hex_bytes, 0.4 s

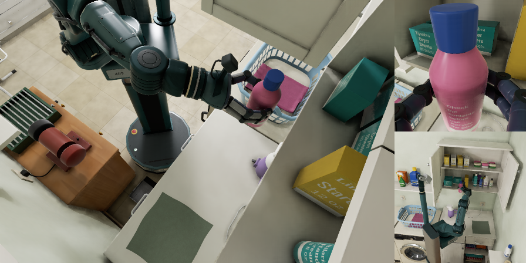R 145 366 235, 97 21 -11, -11 0 -99, 46, tips 0 -31 122, 10 28 123, -10 30 123. Camera 1011, 4 91 41, 100 -4 0

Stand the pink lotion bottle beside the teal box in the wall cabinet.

85E8077EB800800800B4E800800800800800800800800800
